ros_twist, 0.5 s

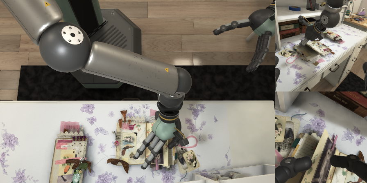R 718 -246 83, 47 -48 -74, -32 -88 36, 24, tips 0 -22 129, 23 101 131, 0 20 130, -23 101 131. L 651 111 243, -7 -98 -20, -100 5 8, 126, tips 0 76 145, 23 -74 147, 0 -74 147, -23 -74 147. Camera 653 -313 929, -17 17 -97, 71 71 0

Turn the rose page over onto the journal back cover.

right_twist: {linear: {x: -0.076, y: -0.069, z: 0.026}, angular: {x: 0.30, y: -0.04, z: -0.25}}
right_gripper: {position: 0.023}
right_thumb: {thumb_x: 0.000, thumb_y: 0.002, thumb_z: -0.001}
right_index: {index_x: 0.000, index_y: 0.000, index_z: 0.000}
right_middle: {middle_x: 0.000, middle_y: 0.000, middle_z: 0.000}
right_ring: {ring_x: 0.000, ring_y: 0.000, ring_z: 0.000}
left_twist: {linear: {x: -0.001, y: -0.001, z: 0.001}, angular: {x: 0.00, y: 0.00, z: 0.00}}
left_gripper: {position: 0.126}
left_thumb: {thumb_x: 0.000, thumb_y: 0.000, thumb_z: 0.000}
left_index: {index_x: 0.000, index_y: 0.000, index_z: 0.000}
left_middle: {middle_x: 0.000, middle_y: 0.000, middle_z: 0.000}
left_ring: {ring_x: 0.000, ring_y: 0.000, ring_z: 0.000}
